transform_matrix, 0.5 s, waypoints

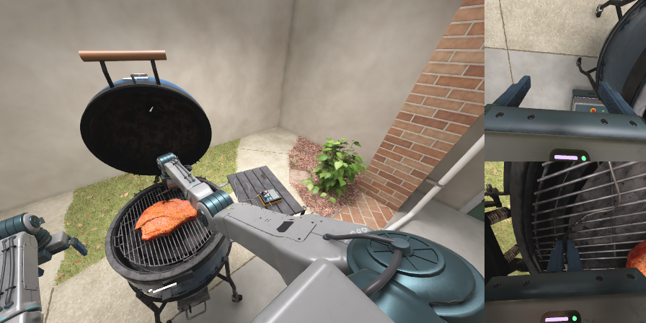R 846 -101 38, 27 1 -96, -95 17 -26, 6. L 713 337 19, 0 0 -100, 0 -100 0, 110. Camera 129 -48 656, 67 -46 -58, -56 -83 0
right matrix: -0.157 -0.951 0.265 0.846 -0.986 0.167 0.015 -0.101 -0.058 -0.259 -0.964 0.038; gripper: 0.006
left matrix: 1.000 -0.001 -0.002 0.713 -0.001 -1.000 0.001 0.337 -0.002 -0.001 -1.000 0.019; gripper: 0.110

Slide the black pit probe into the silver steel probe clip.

right matrix: -0.157 -0.951 0.266 0.845 -0.986 0.167 0.016 -0.091 -0.060 -0.259 -0.964 0.038; gripper: 0.000
left matrix: 1.000 -0.001 -0.001 0.713 -0.001 -1.000 0.001 0.337 -0.001 -0.001 -1.000 0.019
